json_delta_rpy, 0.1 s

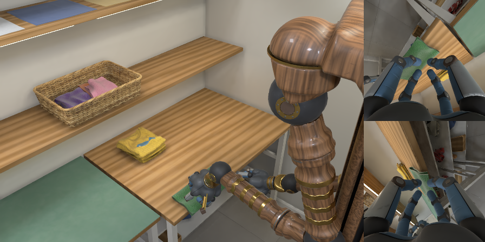R 468 -120 36, 88 13 -45, -29 91 -31, 28, tips 0 -24 179, 24 0 179, 0 24 178, -24 0 178. L 508 116 109, 54 -13 -83, 17 99 -4, 28, tips 0 24 179, 24 0 179, 0 -24 179, -24 0 179. Base. Camera -221 910 1196, 59 -59 -55, -72 -70 -3

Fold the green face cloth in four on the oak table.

{"right": {"position": {"x": 1.2, "y": 0.3, "z": -0.3}, "rotation": {"roll": 1.8, "pitch": 0.2, "yaw": -0.9}}, "left": {"position": {"x": 1.2, "y": -1.9, "z": 2.1}, "rotation": {"roll": -0.7, "pitch": 1.0, "yaw": 1.3}}}
